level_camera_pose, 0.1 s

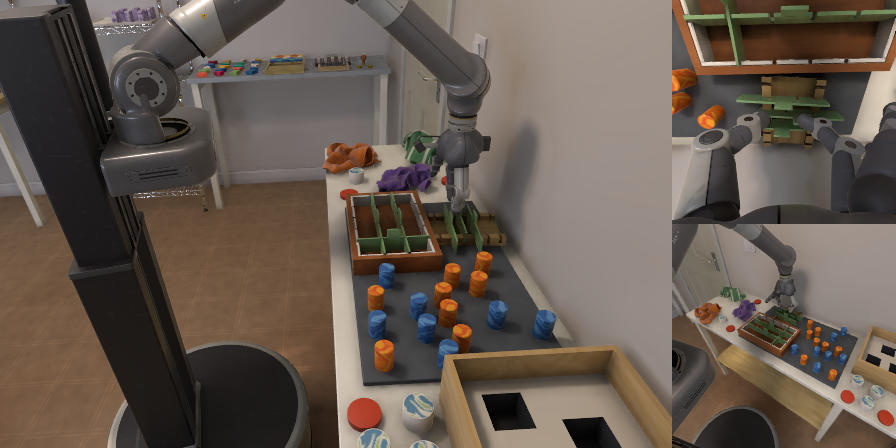R 261 514 922, 1 100 0, 4 0 100, 37, tips 0 -32 176, 30 125 157, 0 29 178, -30 125 157. Camera 1453, -2 53 85, 100 4 0
R565629480501600500504500600037t500500500i500500500m500500500r500500500

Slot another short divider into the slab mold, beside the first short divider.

R565631480501600500504500600037t500501501r500500501
